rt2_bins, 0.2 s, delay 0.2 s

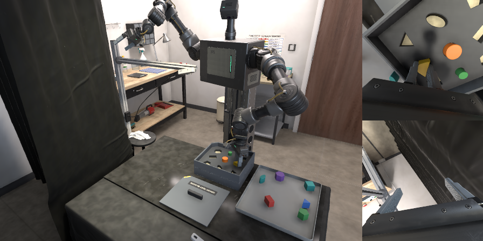R 528 -471 657, 60 -62 -50, 80 44 41, 110. L 345 319 84, 0 0 -100, -50 -86 0, 23. Base. Camera 1201 874 815, -58 -69 -43, -75 66 -4

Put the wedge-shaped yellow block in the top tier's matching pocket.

0 128 128 128 128 128 128 0 128 128 128 128 128 128 167 128 128 128
